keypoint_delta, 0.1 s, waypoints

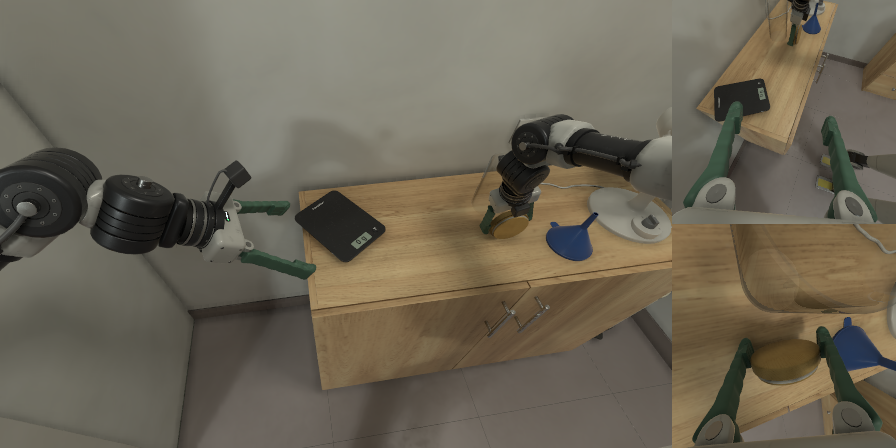R 463 683 569, 31 93 22, 93 -34 14, 99. L -75 459 343, 67 65 35, 38 10 -92, 124. Camera 731, 0 77 63, 100 0 0

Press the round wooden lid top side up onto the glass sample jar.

R500482498508497502491503499
